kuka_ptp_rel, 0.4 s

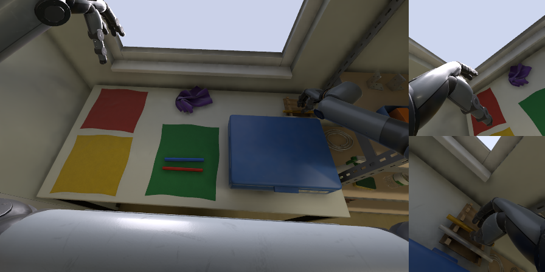R joints 38 67 -65 80 51 -28 41, 645 -413 854, 1 0 -100, 100 0 1, 18, tips 16 30 123, 25 64 124, 6 64 125, -14 65 121. L joints 33 80 -14 129 67 -84 50, 541 273 1197, 0 0 -100, -100 0 0, 96, tips 17 13 122, 29 -106 123, 6 -107 125, -18 -107 121. Torso joints 734. Base. Head 3 60. Camera 117 3 1472, 50 3 -87, 5 -100 0

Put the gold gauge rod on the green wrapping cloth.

R: PTP_REL {A1 -0.24, A2 -0.83, A3 -0.10, A4 -1.08, A5 -0.30, A6 0.54, A7 -0.16}
R: GRIP(18.1)
